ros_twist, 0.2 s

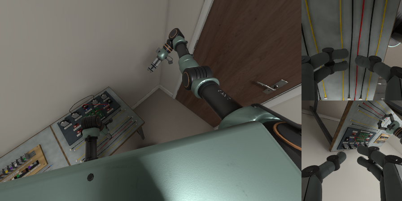R 643 -139 329, -18 69 -70, -81 31 50, 19, tips 0 -19 145, 12 18 146, -12 17 147. L 347 241 80, 0 0 -100, -85 -52 0, 10, tips 0 14 130, 12 -13 130, -12 -13 130. Base. Camera 119 -20 812, 50 -11 -86, -22 -98 0

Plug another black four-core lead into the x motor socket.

right_twist: {linear: {x: 0.000, y: 0.007, z: 0.000}, angular: {x: 0.00, y: 0.00, z: 0.00}}
right_gripper: {position: 0.019}
right_thumb: {thumb_x: 0.000, thumb_y: 0.000, thumb_z: 0.000}
right_index: {index_x: 0.000, index_y: 0.000, index_z: 0.000}
right_middle: {middle_x: 0.000, middle_y: 0.000, middle_z: 0.000}
left_twist: {linear: {x: 0.001, y: 0.007, z: -0.002}, angular: {x: 0.00, y: 0.00, z: 0.00}}
left_gripper: {position: 0.010}
left_thumb: {thumb_x: 0.000, thumb_y: 0.000, thumb_z: 0.000}
left_index: {index_x: 0.000, index_y: 0.000, index_z: 0.000}
left_middle: {middle_x: 0.000, middle_y: 0.000, middle_z: 0.000}
cmd_vel: {linear: {x: 0.001, y: 0.003}, angular: {z: 0.01}}
